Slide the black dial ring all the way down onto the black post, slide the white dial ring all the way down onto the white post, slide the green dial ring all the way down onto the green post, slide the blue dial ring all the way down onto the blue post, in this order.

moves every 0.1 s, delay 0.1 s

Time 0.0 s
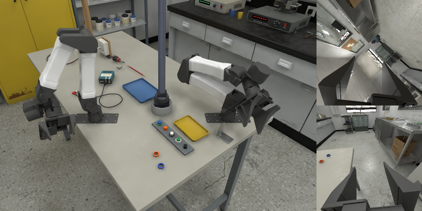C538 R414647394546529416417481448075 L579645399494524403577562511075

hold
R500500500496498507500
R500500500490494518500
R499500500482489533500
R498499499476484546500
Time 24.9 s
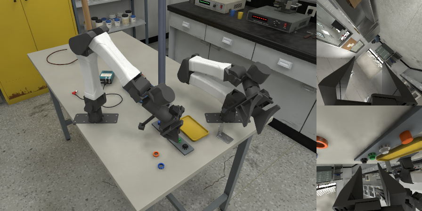C538 R518664410575566490515498599044 L579645399494524403577562511075

R475503453499503500500
R474506453499503500500
R474509456
R479508463500502500500
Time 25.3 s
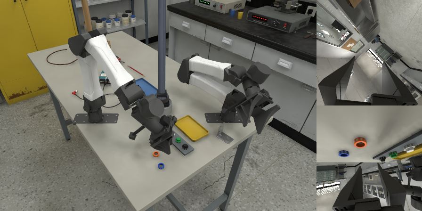C538 R508665393574566486519500598044 L579645399494524403577562511075

R484506472
R490503483
R496501491
hold
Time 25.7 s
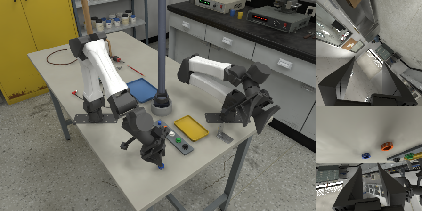C538 R503667385574566484521500598044 L579645399494524403577562511075

hold
R501508502501500501500
R500515505501500502500
R499519505
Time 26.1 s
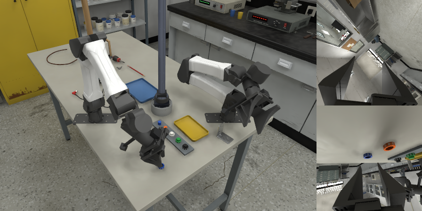C538 R503668385573566484521500598044 L579645399494524403577562511075

R499522506
R499520505
R499517503
hold
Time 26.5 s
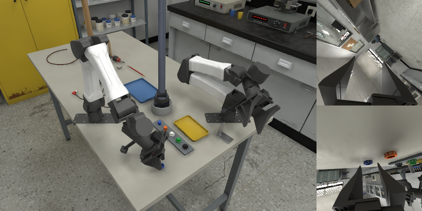C538 R503673385573566484521500598044 L579645399494524403577562511075

R500508502
R499507502501501501460
R499507502501501501460
R499508502501500501468
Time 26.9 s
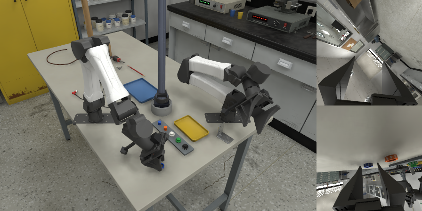C538 R503673385573566484521500598023 L579645399494524403577562511075

hold
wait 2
R501495500500500501500
R501485500499500500500
R499480511
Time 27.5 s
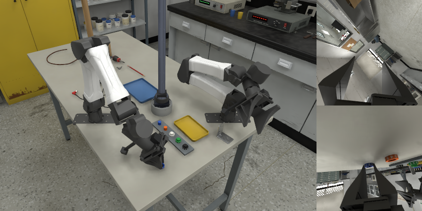C538 R503673385573567484521500598023 L579645399494524403577562511075

R498476524499499498500
R500474539498497496500
R500478552498496495500
R498488562499495495500
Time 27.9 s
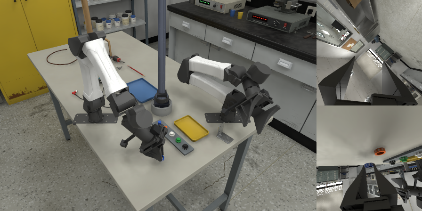C538 R503666394575564485519501598023 L579645399494524403577562511075

R495496567500495495500
R494500568500495495500
R494499567499495495500
R495498566499495494500
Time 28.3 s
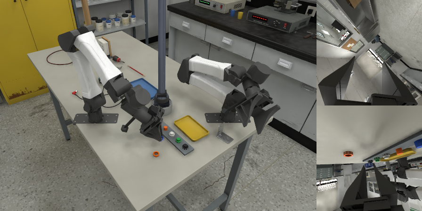C538 R502663414579561490513500599023 L579645399494524403577562511075

R495499564499495494500
R494502554500496496500
R495504541500497497500
R497504525
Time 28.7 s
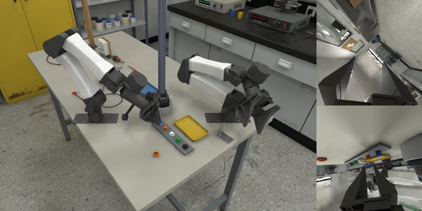C538 R500663437583556495507500600023 L579645399494524403577562511075

hold
R500501504
hold
hold
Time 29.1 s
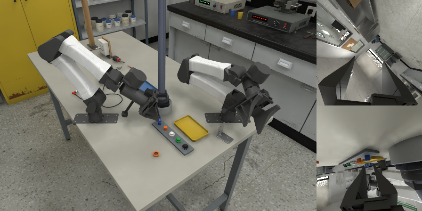C538 R500664442584555496505500600023 L579645399494524403577562511075

hold
R501504498500501500500
R502507497499501502500
R502510497499501503500
R501511497499501504500
R502508499500500502500
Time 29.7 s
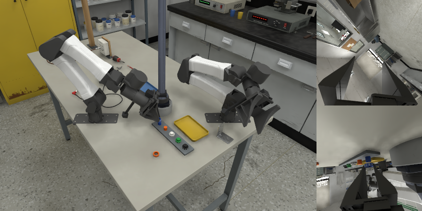C538 R500666441582557495506500600023 L579645399494524403577562511075

R501507499500500502500
R499507500500501500500
R497508501501502499500
R497509501502501502500
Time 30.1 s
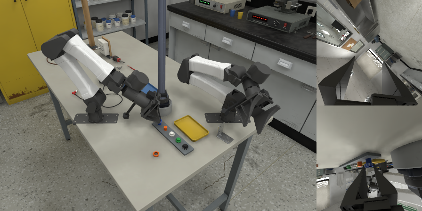C538 R501667441582556495506500600023 L579645399494524403577562511075

R499511501502499507500
R500512502502498511500
R501512502502498513500
R501509500502499511500
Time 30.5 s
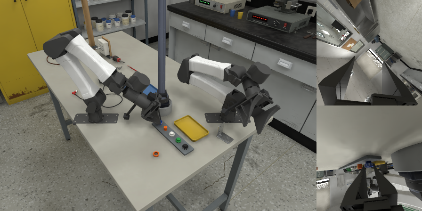C538 R501669441580559496506499600023 L579645399494524403577562511075

R501506500502499508500
hold
hold
R500505501501499502515
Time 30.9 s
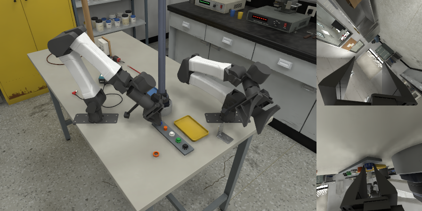C538 R502670441575566497505498600023 L579645399494524403577562511075

hold
hold
hold
R497505501
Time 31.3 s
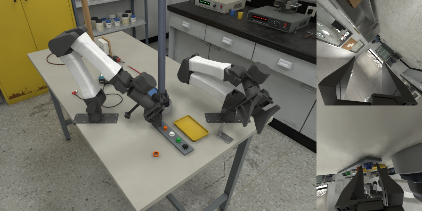C538 R502670441575566498505498600038 L579645399494524403577562511075

hold
hold
R500494501500500501500
R503482501500500499500
R503470500500500498500
